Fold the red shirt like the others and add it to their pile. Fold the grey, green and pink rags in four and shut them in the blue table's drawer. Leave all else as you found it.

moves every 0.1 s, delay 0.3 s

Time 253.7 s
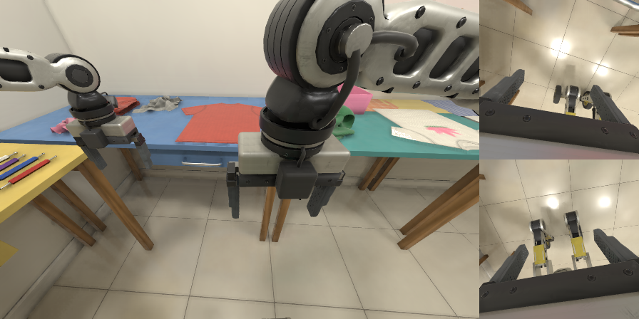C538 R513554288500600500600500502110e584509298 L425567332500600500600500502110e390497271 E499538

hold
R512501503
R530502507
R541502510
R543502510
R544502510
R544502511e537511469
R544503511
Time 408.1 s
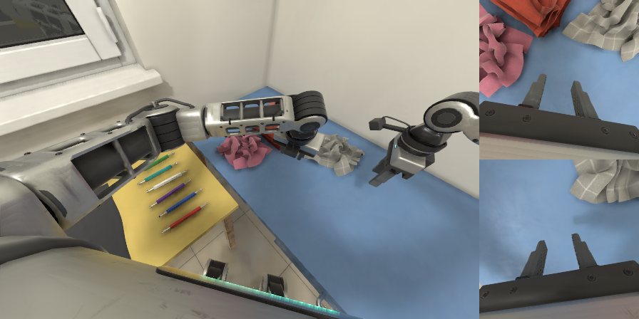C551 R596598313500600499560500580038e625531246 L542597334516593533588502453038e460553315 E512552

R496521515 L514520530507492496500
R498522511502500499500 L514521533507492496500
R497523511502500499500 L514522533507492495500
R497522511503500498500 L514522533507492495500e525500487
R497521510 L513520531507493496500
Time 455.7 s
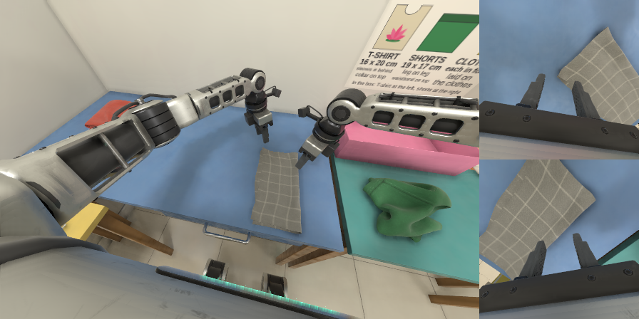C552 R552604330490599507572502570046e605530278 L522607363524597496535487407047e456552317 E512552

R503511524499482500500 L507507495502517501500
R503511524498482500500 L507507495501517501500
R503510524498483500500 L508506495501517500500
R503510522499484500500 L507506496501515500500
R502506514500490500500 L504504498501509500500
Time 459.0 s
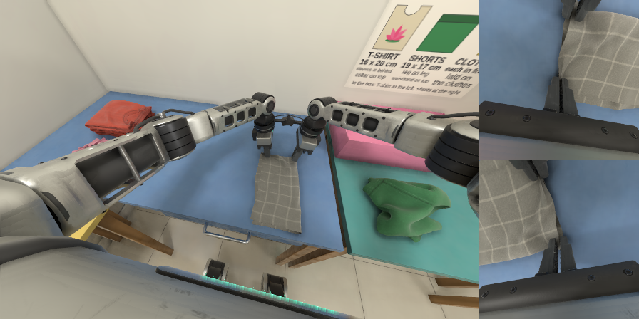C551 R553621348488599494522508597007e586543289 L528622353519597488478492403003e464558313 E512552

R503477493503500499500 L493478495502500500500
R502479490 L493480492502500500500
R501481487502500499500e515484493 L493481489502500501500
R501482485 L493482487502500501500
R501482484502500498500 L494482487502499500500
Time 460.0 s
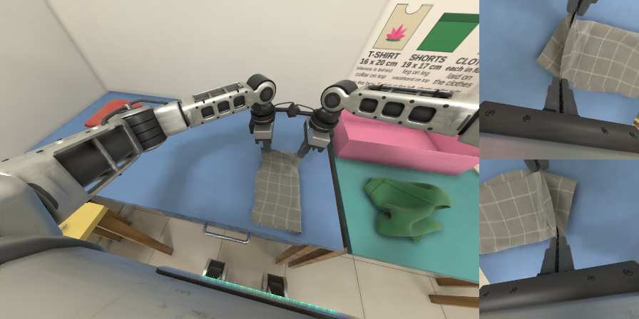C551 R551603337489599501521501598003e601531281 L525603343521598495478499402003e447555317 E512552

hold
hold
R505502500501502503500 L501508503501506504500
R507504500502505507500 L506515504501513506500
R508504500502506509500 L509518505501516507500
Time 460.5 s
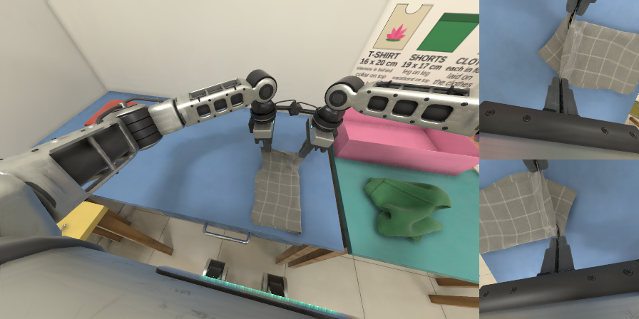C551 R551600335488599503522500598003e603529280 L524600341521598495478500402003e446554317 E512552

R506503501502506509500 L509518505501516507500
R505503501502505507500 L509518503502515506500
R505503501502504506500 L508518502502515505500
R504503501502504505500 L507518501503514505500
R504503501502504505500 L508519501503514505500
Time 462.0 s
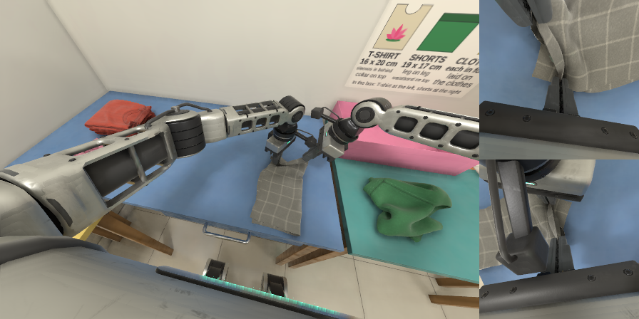C551 R555604335465593514538500593002e612536269 L534619343500600496430497429003e471554312 E512552

L509502502500504500500
L508502505500502500528
L508501506
L507501505500500500516
L507501505
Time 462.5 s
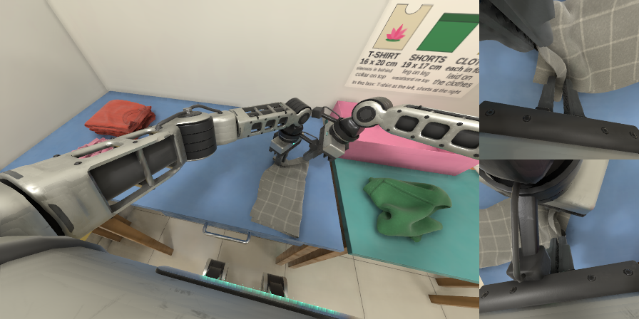C551 R555604336466593514538500592002e612536269 L538620343499600496423497436015e478553309 E512552

L507501505500500501500
L504503502501500501500
L501504500502500501500e509497495
L499504501e505497497
L501501501e503497498
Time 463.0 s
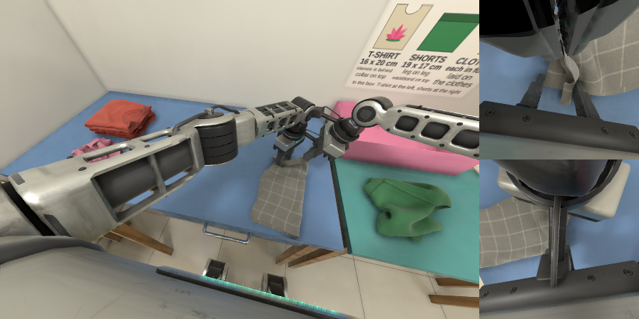C552 R555604336466593514538500592002e612536269 L542621346498600496423496437047e490549303 E512552

L500501500
hold
hold
hold
hold
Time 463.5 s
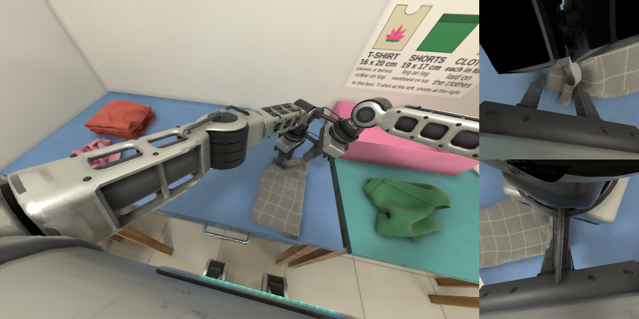C551 R555605336466593514538500592002e612536269 L543622346497600497423496436047e492548301 E512552

L500501500
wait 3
L500501500500500500492
L499502499
L498502499500500500490
L497502498
L497502497500500500493
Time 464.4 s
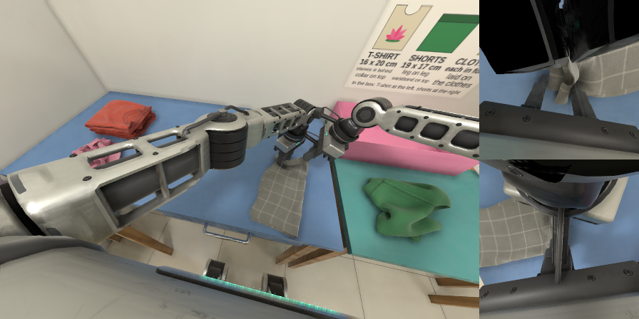C551 R555604336466593514538500592002e612536269 L542622346497600497423496436039e492548302 E512552

L496502497
L495503497500500500492
L495503496
L495503497
hold
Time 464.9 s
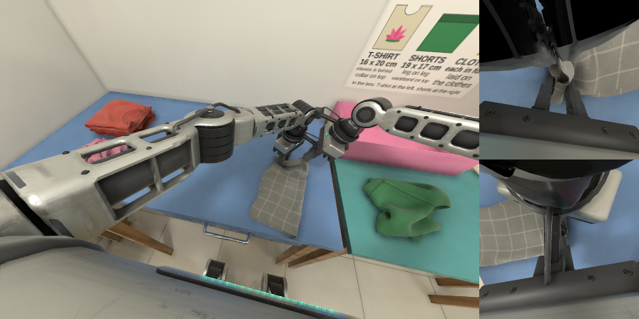C551 R555604336466593514538500592002e612536269 L541622345497600498423496437014e486549306 E512552

L498503499
hold
hold
L497502498499500500493
L496502496499500500493
L496502497500500500494
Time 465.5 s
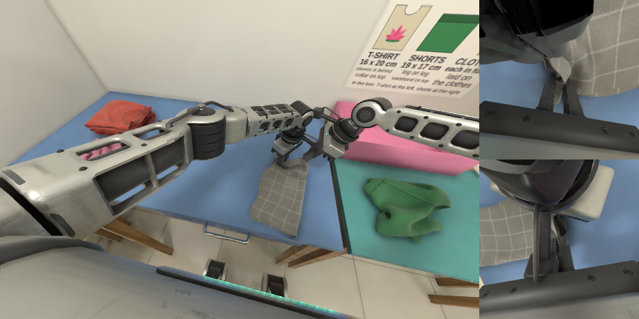C551 R555604336466593514538500592002e612536269 L540622344497600498423496437014e482550308 E512552

L498502499500500500495
L499502500499500500495
L499502500499500500495
hold
hold
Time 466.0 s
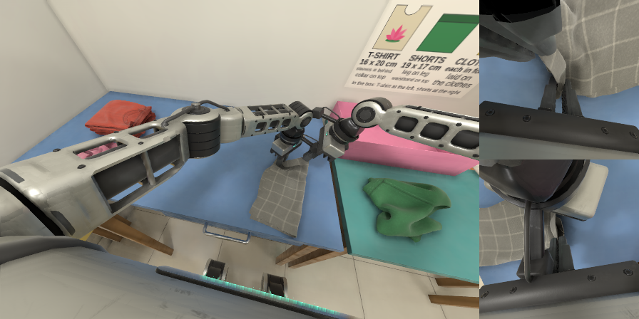C551 R555604336466593514538500592002e612536269 L539622343497600498423496437011e480550309 E512552

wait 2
R499498497499500498500 L495492497499493498500
R499495495498500495500 L491481494498487496500
R499494494497500493500 L488474494497485495500
R499494493497500493500 L489473494497485495500
R499494492498499494500 L489476493497486495500
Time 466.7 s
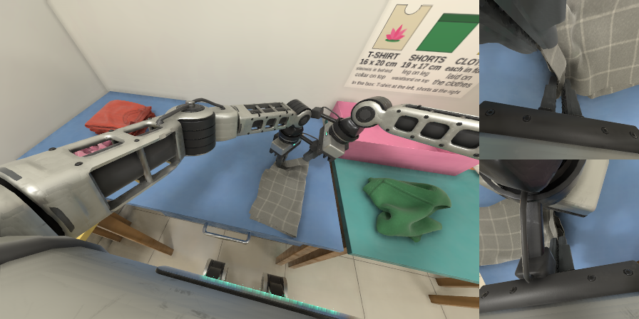C551 R555604335468594513538500592002e612536269 L537620342499600496427497432010e477550311 E512552

R498493492498497494500 L489479492498487496500
R497493492497497494500 L488480492499487496500
R496493492498497495500e496489506 L488480492499487496500e474493506
R497494491498497494500 L487480493498487497500
R499494491498497494500 L488482494498488497500
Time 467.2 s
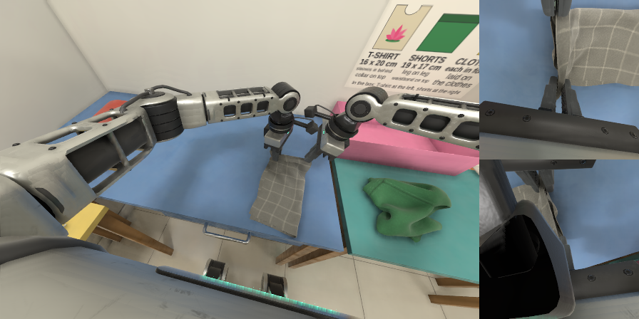C551 R554600331479597508536500593002e611532271 L532607338510599494448500415010e460548318 E512552

R501497494498499496500 L491490497499492499500
L494497500
L496500502500500501500
hold
hold
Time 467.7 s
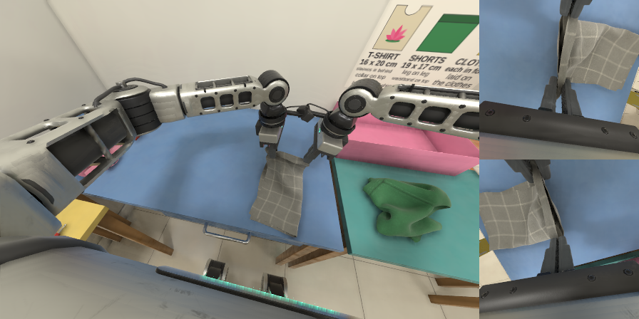C551 R552597327485599505532500595002e609527274 L527598334517598494465500406010e448546320 E512552

R503501490500501498500 L496499495501501500500
R502500481502503497500 L496498488502501499500
R501500477503504497500 L496497485503501499500
R500500477502504497500 L495497485503502499500
R500500477502503498500 L495498485503502499500
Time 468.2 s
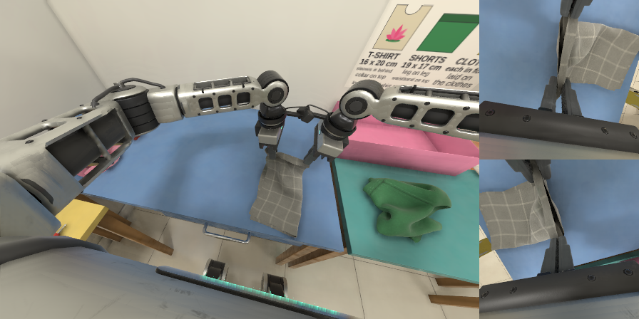C552 R551597326485599505532500595002e609527273 L527598333518598494465501407010e447546319 E512552

R500500477502503498500 L495498484503502499500
R499504477502502497500 L494502484503501499500
R497508478502501497500 L493506484503500499500
R496510478502501497500 L492508483503500499500
R497509478503501497500e501501498 L492508483504500499500
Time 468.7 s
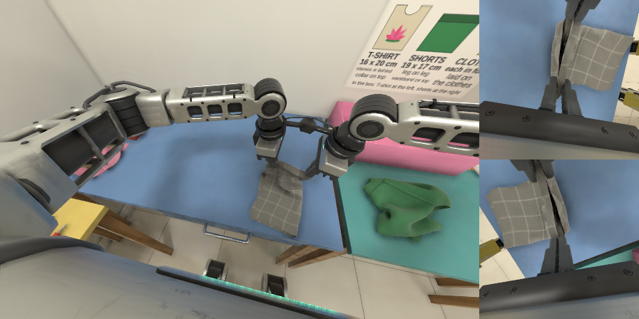C551 R549596314488598512537493592002e614527267 L526596324521598499462507408010e442547319 E512552

R497509478503500497500 L492508483504500499500
R496510478503500498500 L492509483504500499500
R495516477503501497500 L491515482504501499500e492506497
R495523476503501497500 L491521481505501499500
R494525477504500497500 L491524481505500498500
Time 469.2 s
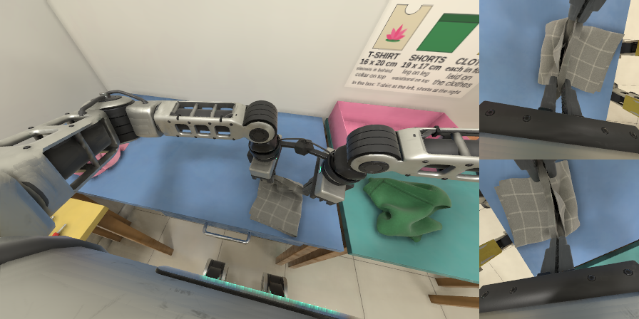C551 R546599303491598519538485592002e615528266 L523600314525597505463514408010e438550318 E512552

R495523478504500497500 L491522482505500498500
R497514485 L494514489504500500500
R501506494500501498500
hold
hold
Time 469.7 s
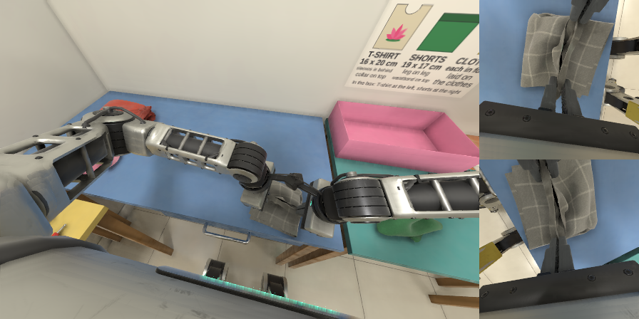C551 R541610291494596527537476590002e614536267 L519610302529595513463524410010e434556315 E512552

R501509495 L497508499499500501500
R500517491498500500500 L496515496
R499519489497500500500 L495518495499500501500
R500518490496500500511 L495517495498500502510
R500513492494500500500 L496512497496500503503
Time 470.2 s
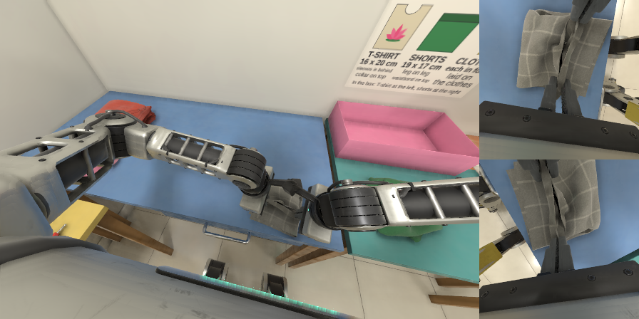C551 R541611290495596528537476590002e613538268 L519612301528595513463523410010e434557315 E512552

R499505494493500502516 L498506496494501503506
R498501496493500503500e501493501 L499502495493501503500
R498501495493501503500 L498501495493500503500
R496501492495500502500 L497501492494500502500
R495500489497500501500 L496501489496500501500
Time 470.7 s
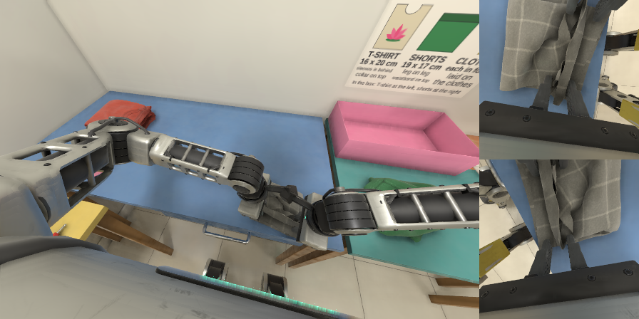C551 R540618286493598520537484591026e612542267 L517619298525597507462516409025e433560313 E512552

R494500486497500501500 L495500487498500501500
R495501486497500501500 L494500486498500501500
R495501486498500501500 L494501486498500501500
R495500487498500501500 L495501488498500501500
R497500492 L497500493
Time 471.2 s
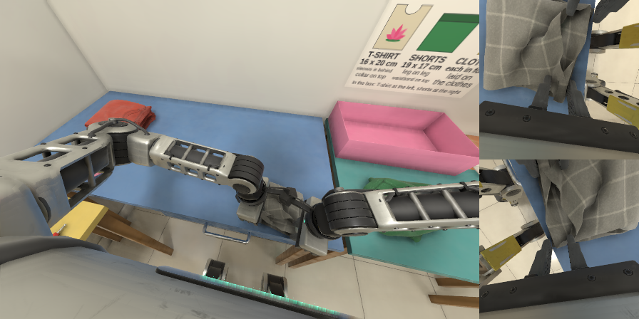C551 R538619280489599511538494592026e612541268 L515619293522598498462506408027e433561313 E512552

L499500497
hold
hold
hold
hold
hold
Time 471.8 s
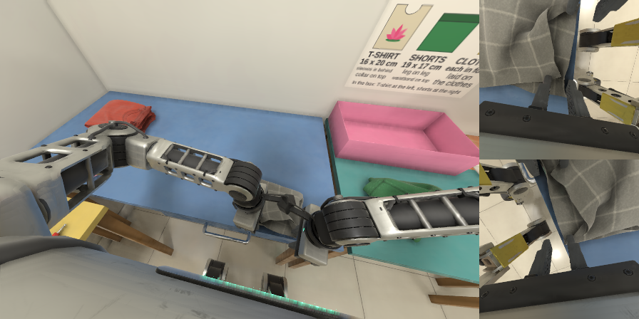C551 R536619276488599508538497592026e612543268 L513619288521598495462504408027e432562312 E512552

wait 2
R498485496498500501500 L498484495498500501500
R498470493497501501505 L495469493496499501504
R509466503498505501500 L487466503498495501500
R521470515499509500508 L479470514499491501509
R526472521500511500500 L477471519500489500500
R526472522500511500505 L477472520500489500505e472478499
R527472522500511500500 L476472520500489500500
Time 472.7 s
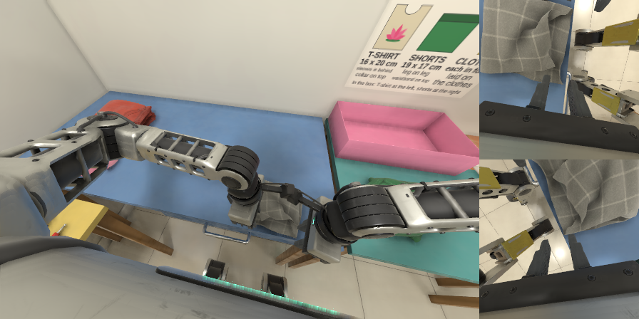C551 R539607276487599506543500590036e614537266 L509607289520598493467500406036e430558314 E512552

R525474521500511500500 L478474519500489500500
R515484513500507500500 L486484512500493501500
R505494504
R501500500
hold
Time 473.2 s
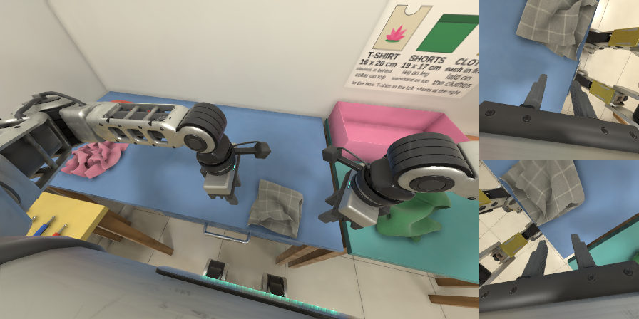C551 R552593287488599509560500580041e623527252 L497593299521598498487501401041e415547312 E512552

L500500500
hold
B497500500
B489500500
B478500500
B466500500
B456500500
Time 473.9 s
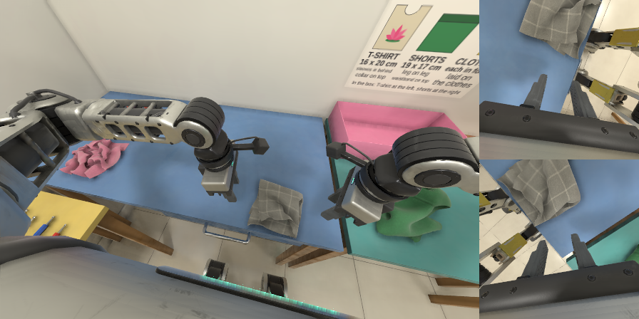C552 R553592288489599509561500579041e623526251 L496592299520598498487500401041e414546312 E512552

B448500500
B442500500
B437500500
B435500500
B436500500
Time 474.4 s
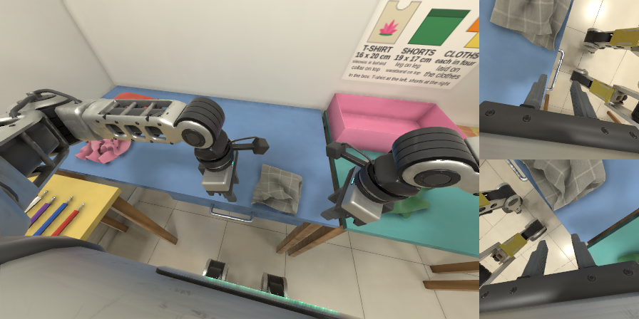C552 R553593288489599509561500579041e623526251 L496592299520598497487500401041e414546312 E512552

B438500500
B442500500
B448500500
B457500500
B466500500
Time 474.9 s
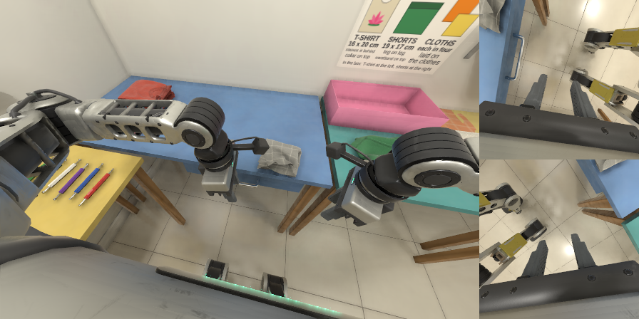C551 R553593288489599509561500579041e623526251 L496592299520598498487500401041e414546312 E512552

B477500500
B488500500
B497500501
B501500506
B501500512
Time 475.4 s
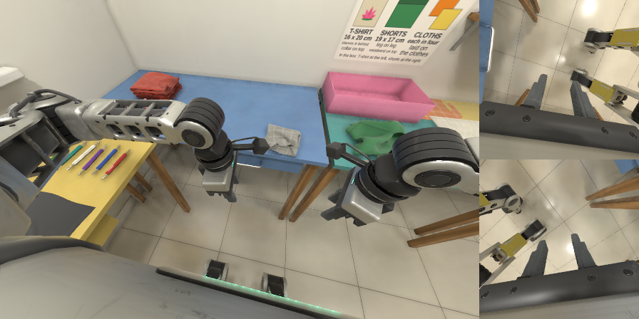C551 R553592288489599509561500579041e623526252 L496592300520598498487501401041e414546313 E512552

B500500519
B499500525
B499500532
B500500537
L499500500 B500500543
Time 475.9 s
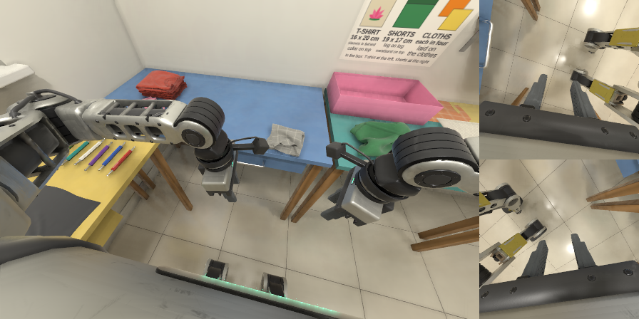C551 R553593288489599509561500579041e623526251 L496592299520598498487500401041e414546312 E512552

R500500501 B500500548
B500500553
B500500558
R499500500 B500500563
B500500567
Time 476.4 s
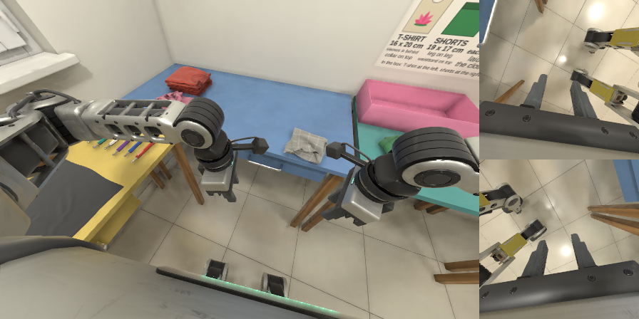C552 R553593288489599509561500579041e623526251 L496592299520598498487500401041e414546312 E512552

B500500570
B500500573
B500500576
B500500579
B500500581
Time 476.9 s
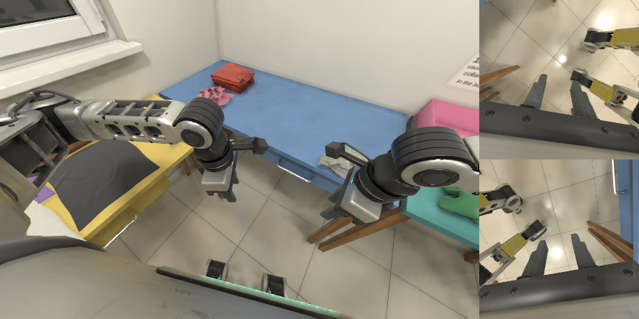C552 R553592288489599509561500579041e623526252 L496592299520598498487500401041e414546312 E512552

B500500583
B500500584
B500500584
B500500584
B500500584
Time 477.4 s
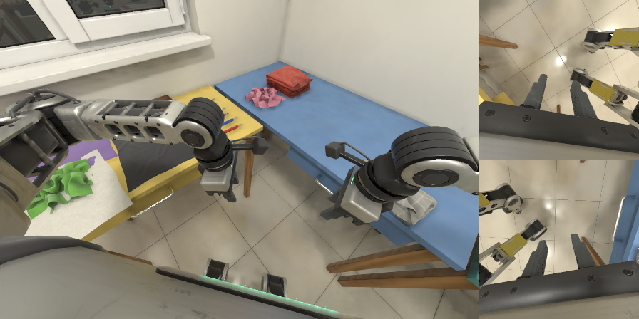C551 R553593288489599509561500579041e623526252 L496592299520598498487500401041e414546312 E512552

B500500583
B500500582
B500500580
B500500577
B500500575
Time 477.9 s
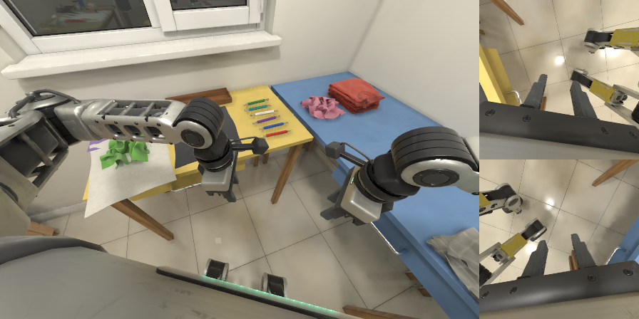C552 R553593288489599509561500579041e623526252 L496592299520598498487500401041e414546312 E512552

B500500572
B500500568
B500500564
B500500560
B500500556
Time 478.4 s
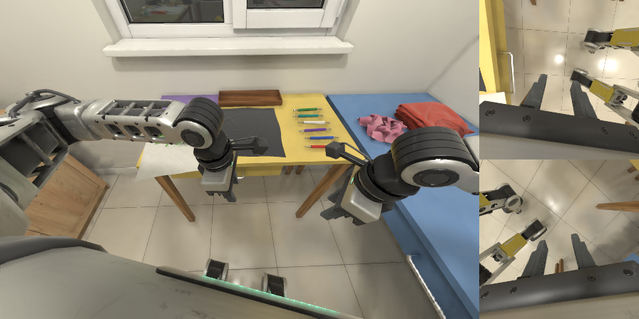C551 R553593288489599509561500579041e622526255 L496592299520598498487500401041e412546310 E512552

B500500551
B500500546
B500500540
R501500500 B500500534
B500500528
